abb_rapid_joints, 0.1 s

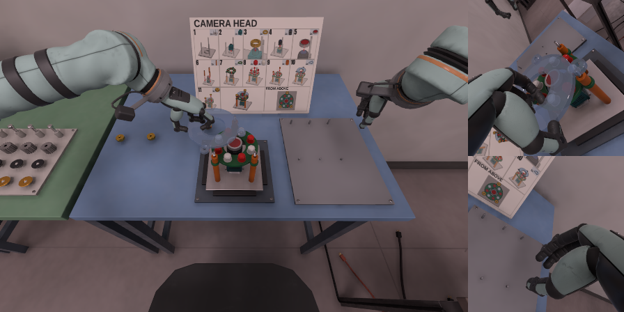R joints 124 90 -113 132 -136 82 -112, 448 -287 203, 0 0 -100, 94 -35 0, 23, tips 13 22 105, 20 57 105, 5 57 105. L joints 79 63 -62 111 122 -68 -3, 449 92 162, 0 0 -100, -14 99 0, 16, tips 14 -19 91, 14 -58 92, 5 -37 53. Torso joints 251. Base. Head 0 48. Camera 132 0 508, 58 0 -82, 0 -100 0
T_ROB_R: MoveAbsJ [124.1,90.4,-113.1,132.5,-135.7,82.2,-112.2], vmax, fine, tool0;
T_ROB_R: g_MoveTo 22.8;
T_ROB_R: Set_thumb [12.6,21.7,104.8];
T_ROB_R: Set_index [19.9,57.0,105.4];
T_ROB_R: Set_middle [4.9,57.1,105.1];
T_ROB_L: MoveAbsJ [78.7,63.0,-61.6,110.6,122.5,-68.1,-2.5], vmax, fine, tool0;
T_ROB_L: g_MoveTo 16.4;
T_ROB_L: Set_thumb [14.0,-18.8,90.8];
T_ROB_L: Set_index [14.2,-58.1,91.8];
T_ROB_L: Set_middle [5.3,-37.4,53.4];
Set_torso [250.6];
Set_base [0.0,0.0,0.0];
Set_head [-0.1,48.0];

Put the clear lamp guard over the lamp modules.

T_ROB_R: MoveAbsJ [124.1,90.5,-113.1,132.5,-135.7,82.2,-112.2], vmax, fine, tool0;
T_ROB_R: Set_thumb [12.6,21.8,104.8];
T_ROB_R: Set_index [20.0,57.7,105.5];
T_ROB_R: Set_middle [4.9,57.9,105.0];
T_ROB_L: MoveAbsJ [79.5,57.9,-61.0,104.5,129.3,-73.9,-12.0], vmax, fine, tool0;
T_ROB_L: g_MoveTo 1.1;
T_ROB_L: Set_thumb [14.6,-28.8,87.0];
T_ROB_L: Set_index [16.4,-45.6,86.5];
T_ROB_L: Set_middle [5.3,-37.5,53.4];
